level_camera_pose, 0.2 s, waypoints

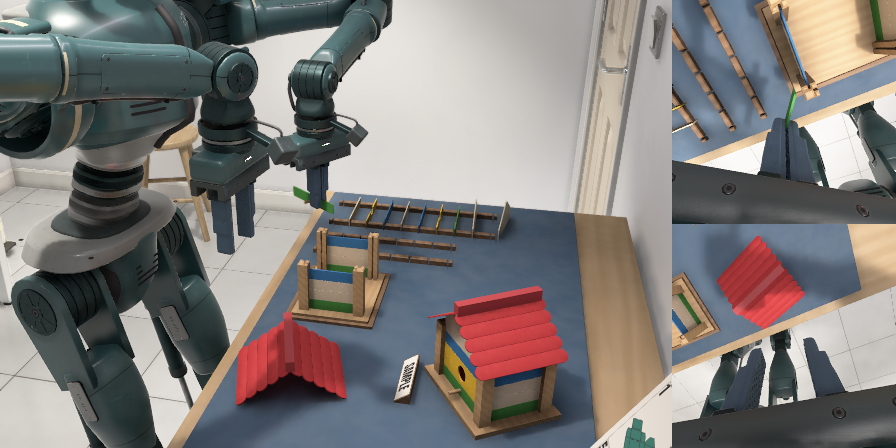R -130 433 856, 0 100 0, -39 0 -92, 40. L -35 534 1189, 1 100 0, -76 1 -65, 1. Base. Camera 1513, 0 44 90, 100 1 0
R468608464500600500461500408040 L491634547501600500424501435001 B500500500

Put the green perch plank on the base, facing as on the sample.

L491634541501600499414501449000
